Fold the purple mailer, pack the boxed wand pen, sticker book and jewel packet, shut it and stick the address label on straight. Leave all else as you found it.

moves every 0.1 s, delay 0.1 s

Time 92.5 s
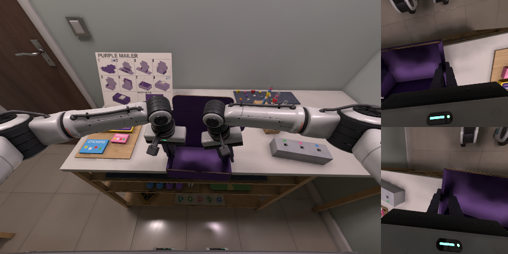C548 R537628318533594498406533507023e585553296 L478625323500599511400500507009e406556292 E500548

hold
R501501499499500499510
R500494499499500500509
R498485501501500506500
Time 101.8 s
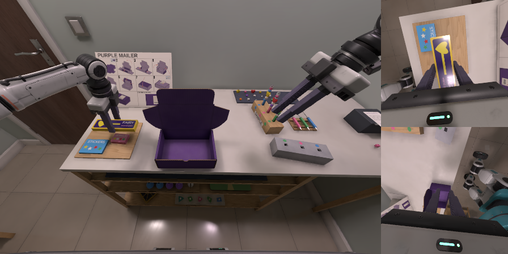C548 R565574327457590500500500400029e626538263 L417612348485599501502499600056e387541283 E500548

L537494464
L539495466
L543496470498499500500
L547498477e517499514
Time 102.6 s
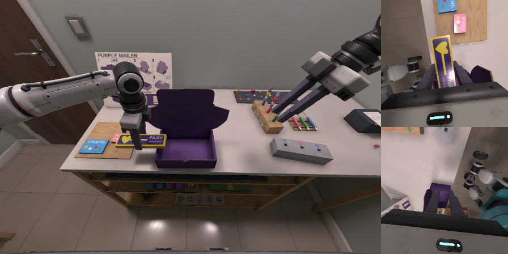C548 R565574327458591500500500400029e626538263 L455609327485599500500500600056e401543292 E500548

L552503500
L552503500e542502515
L551503500e544498513
L551502500
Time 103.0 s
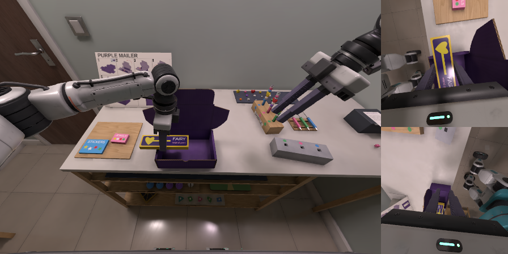C548 R565574327458591500500500400029e626538263 L477610327485599499500501600056e421544299 E500548

L548502500
L529501500501500499500
L509501500
L500500500
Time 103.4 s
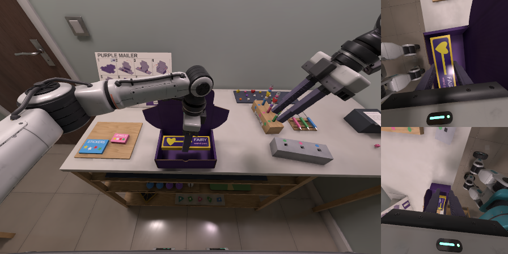C548 R565574327457590500500500400029e625538263 L493611327485599500500500600056e432544301 E500548

hold
L500503500
L497520501
L495538501
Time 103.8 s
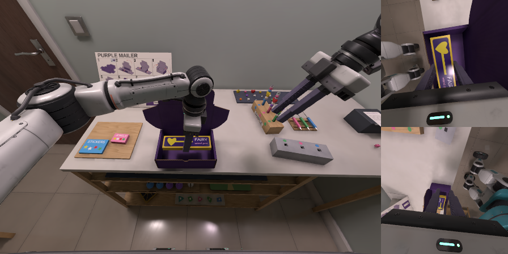C548 R565574327457590500500500400029e626538263 L493612327486599500500500600056e432546301 E500548

L496546501
L498544500
L500533499
L500519500501500500510
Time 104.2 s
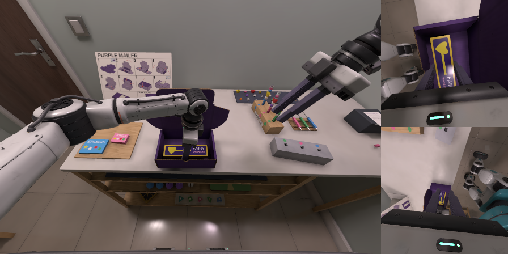C548 R565574327457591500500500400029e626538263 L492631327485599499500501600056e433555299 E500548

L500508500500500500509
hold
hold
hold
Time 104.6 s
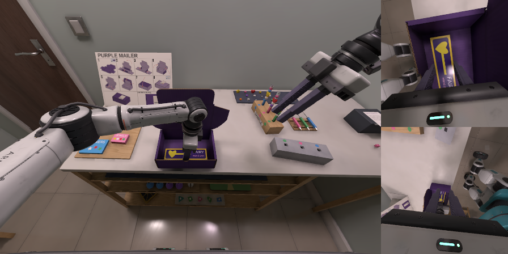C548 R565574327457590500500500400029e626538263 L492635327485599499500501600065e433556299 E500548

hold
hold
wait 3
L500477500e497487503
L500455501e494475505
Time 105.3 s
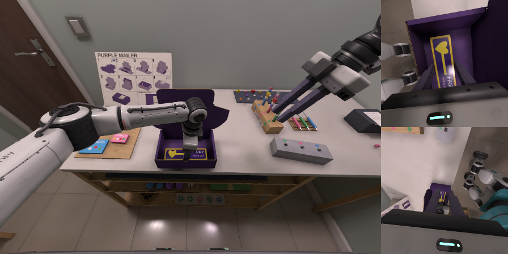C548 R565574327457590500500500400029e626538263 L492631327486599499500501600065e433554299 E500548

L495446501e491472505
L487450499500500500519e486475503
L472463500
L457478500
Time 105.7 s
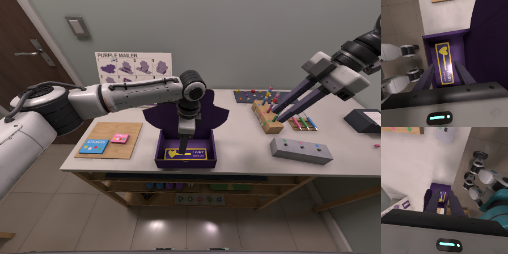C548 R565574327457590500500500400029e626538263 L486611327486599501500499600077e425544300 E500548

L448491500
L446497500
L446500500499500501500
L446501500
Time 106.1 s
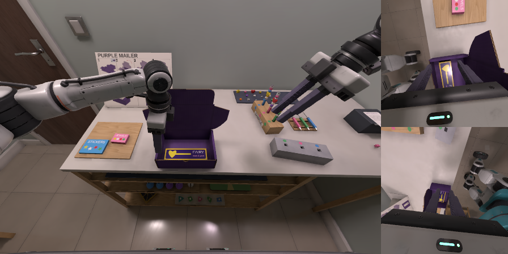C548 R565574327457590500500500400029e626538263 L463608327486599500500500600084e405543294 E500548

L446501500e460495478
L446502501
L447502503500500499500
L447503505500500498500
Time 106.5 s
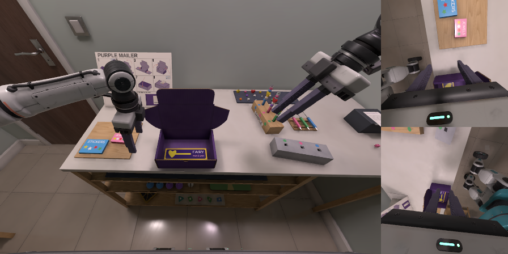C548 R565574327457590500500500400029e626538263 L439608328487599500500500600084e388542283 E500548

L447505507499500498500
L448506509499500497500
L449507510500501496500
L448507510501501497500e482498477
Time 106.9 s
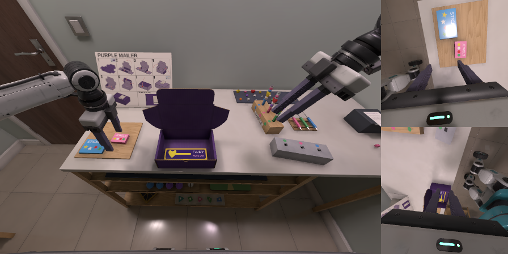C548 R565574327457590500500500400029e626538263 L417611331492600499501501600084e377542272 E500548

L448507510500500497500e486496481
L448506510500500496500
L449506510500500496500
L452506509501500497500
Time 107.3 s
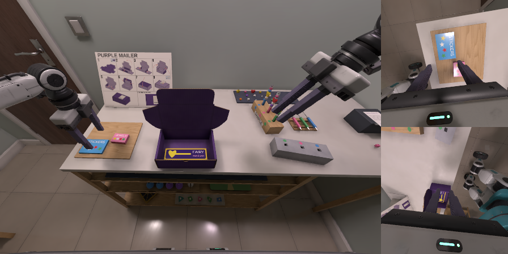C548 R565574327457590500500500400029e626538263 L394614336498600499501501600084e372542265 E500548

L470504506
hold
hold
L501500500
